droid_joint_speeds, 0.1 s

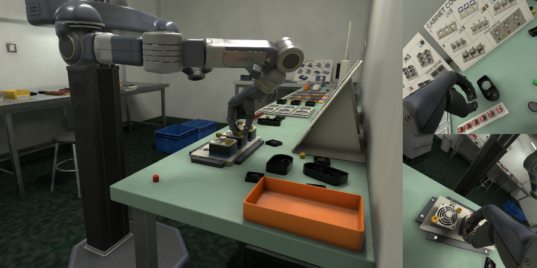R joints 2 87 -87 33 113 -115 -131, 513 -55 71, 0 0 -100, -98 20 0, 10, tips 15 34 125, 24 60 126, 6 59 125, -10 40 66, -22 39 60. L joints 90 74 -76 106 71 -71 12, 449 405 98, 0 0 -100, -100 0 0, 22, tips 16 -28 125, 24 -65 125, 6 -65 125, -10 -40 66, -22 -40 59. Torso joints 478. Base. Camera 775 -791 267, -45 85 -26, 88 47 0

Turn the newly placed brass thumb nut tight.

[0.02, -0.01, 0.02, 0.03, 0.02, 0.03, 0.10, 1.00, 0.000, 0.032, -0.010, 0.000, -0.020, -0.005, -0.005, -0.013, -0.008, 0.000, 0.000, -0.010, 0.000, 0.000, -0.010, 0.00, 0.00, 0.00, 0.00, 0.00, 0.00, 0.00, 0.77, 0.000, 0.000, 0.000, 0.000, 0.000, 0.000, 0.000, 0.000, 0.000, 0.000, 0.000, 0.000, 0.000, 0.000, 0.000, 0.000, 0.000, 0.000, 0.00]
